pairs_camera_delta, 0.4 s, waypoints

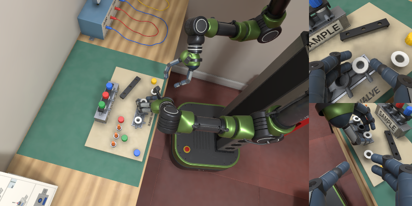R 76 -99 918, -63 70 34, -74 -67 -1, 38, tips 0 -28 146, 12 27 146, -12 27 146. L -44 -9 926, -64 -17 75, 74 -41 54, 32, tips 0 26 146, 12 -24 146, -12 -24 147. Camera 880, 11 -42 -90

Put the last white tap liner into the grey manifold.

R: position x=+0 y=+0 z=+0 grip=+1 thumb thumb_x=+0 thumb_y=+0 thumb_z=-1 index index_x=+0 index_y=+0 index_z=+0 middle middle_x=+0 middle_y=+0 middle_z=+0 | L: position x=-9 y=+3 z=-33 rotation rx=+0.2 ry=-0.8 rz=-1.9 grip=+1 thumb thumb_x=+0 thumb_y=+0 thumb_z=+0 index index_x=+0 index_y=+0 index_z=+0 middle middle_x=+0 middle_y=+0 middle_z=+0
